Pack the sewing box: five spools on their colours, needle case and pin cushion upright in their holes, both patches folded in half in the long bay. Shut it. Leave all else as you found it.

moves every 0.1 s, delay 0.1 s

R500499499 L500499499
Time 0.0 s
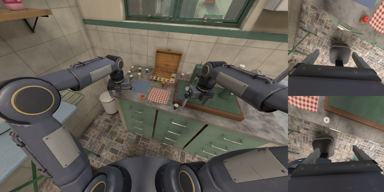C546 R571612338500600500600500504110e577536261 L464614356500600500600500504110e434540285

R500497499 L500497499
R500492499e500492501 L499492499e500493500
R499484499e500484501 L499485499e500484501
R499477499e500479500 L499478499e500479500
R500474499e500479500 L500473499e500479500
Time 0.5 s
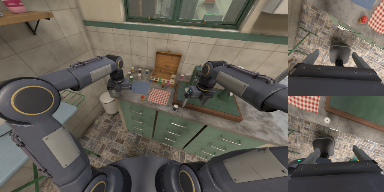C546 R571611338500600500600500504110e577537261 L464614356500600500600500504110e434541285

R500474499e500479500 L500473499e500479500
R499478498e500479500 L500478499e500480500
R499480499e500480501 L499481499e500480501
R500480499e500480501 L499481499e500480501
R500480499e500480501 L500480499e500480500
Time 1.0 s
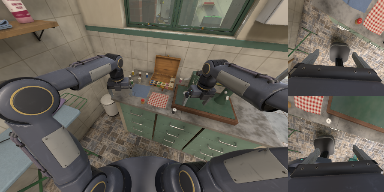C546 R571610338500600500600500504110e577537261 L464613356500600500600500504110e434541285

R499479499e500479501 L500479499e501480500
R499478499e500479501 L500478499e500479500
R499480499e500479501 L499480499e500479501
R500484499e499479502 L499484498e500479501
R500491498e499485502 L500492498e500486501
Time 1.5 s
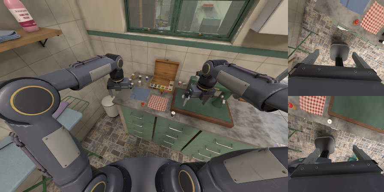C546 R571611338500600500600500504110e577537261 L464613356500600500600500504110e434541285

L500497499
hold
hold
hold
hold
B503501502
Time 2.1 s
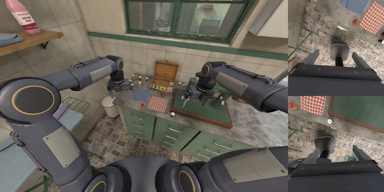C546 R571612338500600500600500504110e577536261 L464615356500600500600500504110e434540285

B510504507
B520509514
R498500502 B530513521
B539518528
B546521533
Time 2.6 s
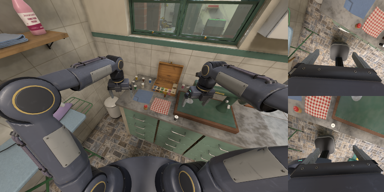C546 R571612338500600500600500504110e576536263 L463614357500600500600500504110e434540287

B552524537
B557526541
B558527542
B560528544
B560529544
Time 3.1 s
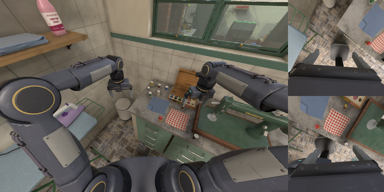C546 R571612338500600500600500504110e577536261 L464615356500600500600500504110e434540285

B557527542
B554525539
B548522535
B542519530
B534515524
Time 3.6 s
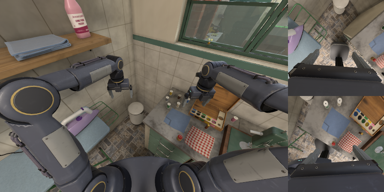C546 R571612337500600500600500504110e577536260 L464614356500600500600500504110e434540284

B525511518
B515506511
hold
hold
hold
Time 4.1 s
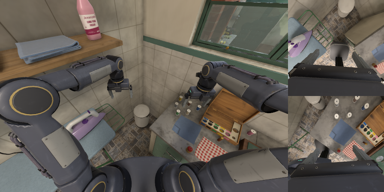C547 R571612337500600500600500504110e578536260 L464614355500600500600500504110e435540284

hold
hold
hold
hold
R504503492500502500460
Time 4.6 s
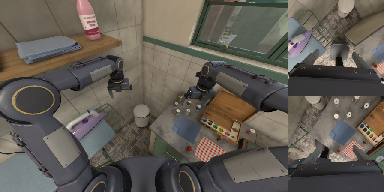C546 R571612338500600500600500504110e577536261 L464615356500600500600500504110e434540285

R508508484501504500460
R514513474501506500460
R518517465502508500500
R521520460502509500460
R523522459502510500460
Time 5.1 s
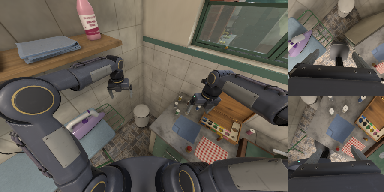C546 R577618328500600502600500495089e578536251 L464614356500600500600500504110e434540285

R523522459502511499473
R522521459501510499500
R523522458501510500500
R523522459502510500500
R522521459502510499500
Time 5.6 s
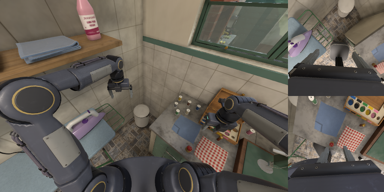C546 R589630306501600505597501476047e576539233 L464614356500600500600500504110e434540286

R522521459501510499500
R523522459501510499500
R523522458501510499500
R523521459501510498500
R523521459501510498500e493501493
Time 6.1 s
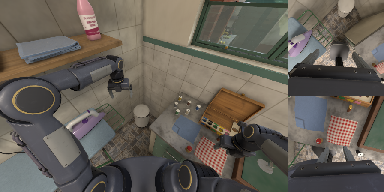C546 R602642284503600508591501458047e569540222 L464614356500600500600500504110e434540286

R523522458501511499500
R523521459502510499500
R524522458501510498500
R524522459501510498500
R522521463501510498500
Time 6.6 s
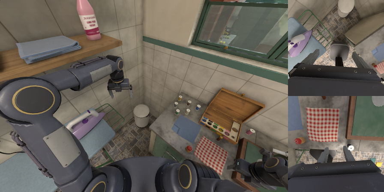C546 R615655262506599510581501442047e568541221 L464614356500600500600500504110e434540286

R520520467501508499500
R512518478500505499500e516509493
R505516489
R501509496
L499500500
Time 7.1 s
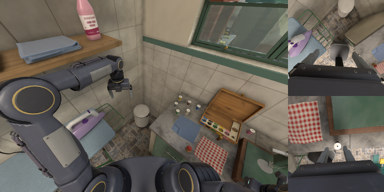C546 R623665248509599511574500432047e577545218 L464614357500600500600500504110e434540286

R500499500500501500500
hold
hold
R499499499
hold
